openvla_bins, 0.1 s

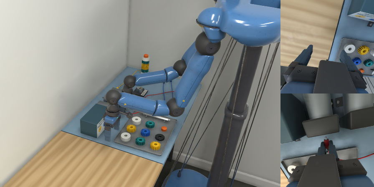R -110 108 1945, -22 80 56, 37 -46 80, 15. L -146 207 1628, -7 85 52, 37 -46 81, 94. Base. Camera 2012, 7 -85 -52

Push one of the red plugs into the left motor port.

124 127 130 128 128 128 1 128 128 128 128 128 128 255 128 128 128
